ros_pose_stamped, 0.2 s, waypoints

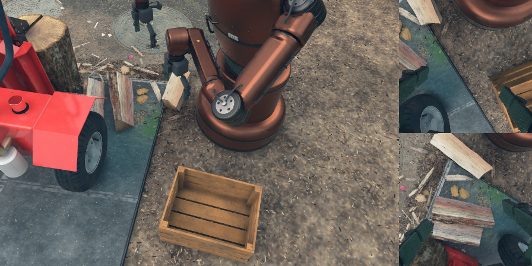R 364 -421 471, 0 0 -100, 0 100 0, 138. L 428 -58 467, 0 0 -100, 0 100 0, 138. Camera 945 672 1416, -40 -42 -82, -79 61 7
right_pose: {position: {x: 0.3635, y: -0.4205, z: 0.4706}, orientation: {x: 0.000, y: -1.000, z: 0.000, w: 0.001}}
right_gripper: {position: 0.1380}
left_pose: {position: {x: 0.4278, y: -0.0585, z: 0.4665}, orientation: {x: 0.000, y: -1.000, z: 0.000, w: 0.000}}
left_gripper: {position: 0.1380}

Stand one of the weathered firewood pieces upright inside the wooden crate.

right_gripper: {position: 0.0980}
